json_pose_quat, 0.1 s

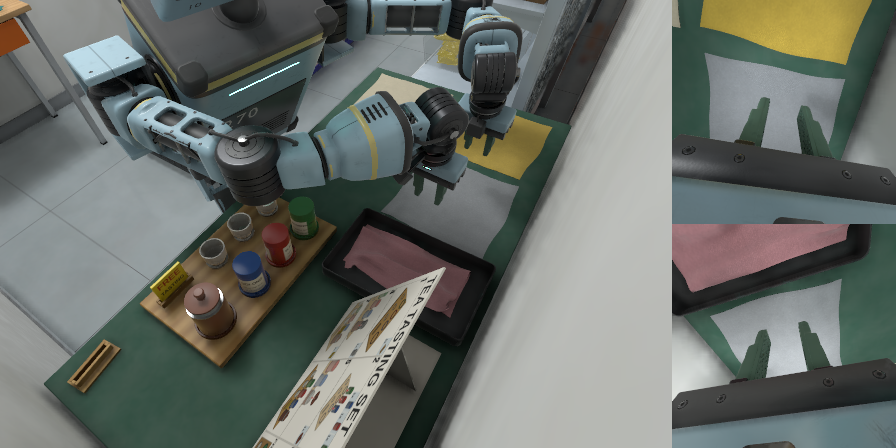R 521 133 123, -3 12 -99, -97 -22 0, 35. L 494 332 115, -3 20 -98, 98 22 1, 34. Base. Camera 833 -352 729, -49 38 -78, 65 76 -4
{"right": {"position": [0.521, 0.133, 0.123], "rotation": [0.037, -0.781, 0.622, 0.050], "gripper": 0.035}, "left": {"position": [0.494, 0.332, 0.115], "rotation": [0.077, -0.621, -0.777, -0.070], "gripper": 0.034}, "base": [0.000, 0.000, 0.000]}

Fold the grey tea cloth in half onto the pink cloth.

{"right": {"position": [0.523, 0.147, 0.123], "rotation": [0.044, -0.779, 0.624, 0.054]}, "left": {"position": [0.484, 0.349, 0.113], "rotation": [0.093, -0.620, -0.775, -0.081]}}
